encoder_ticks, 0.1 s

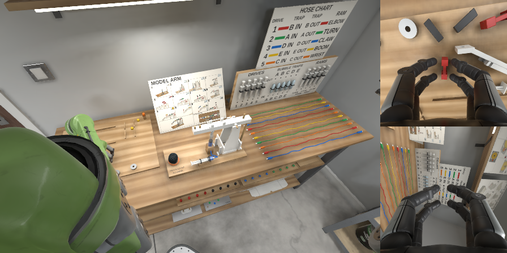R joints 26 41 33 68 101 -115 -6, 701 -248 502, 67 66 -34, 15 33 93, 13, tips 19 -15 147, 18 15 146, -18 15 146, -18 -15 147. L joints 65 -2 60 37 40 -118 -78, 279 618 31, 0 0 -100, -60 80 0, 26, tips 18 21 147, 18 -21 147, -18 -21 147, -18 21 147. Torso joints 778. Base. Head 29 49. Camera 103 39 773, 58 32 -75, 48 -88 0
2342,2512,2422,2817,3198,736,1982,13,19,-15,147,18,15,146,-18,15,146,-18,-15,147,2787,2031,2733,2467,2500,707,1156,26,18,21,147,18,-21,147,-18,-21,147,-18,21,147,778,0,0,2048,2375,2601

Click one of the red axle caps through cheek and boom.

2342,2511,2422,2817,3198,736,1982,13,19,-14,146,18,15,147,-18,14,147,-18,-14,147,2788,2027,2733,2471,2499,710,1154,26,18,21,147,18,-21,147,-18,-21,147,-18,21,147,778,0,0,2048,2376,2601
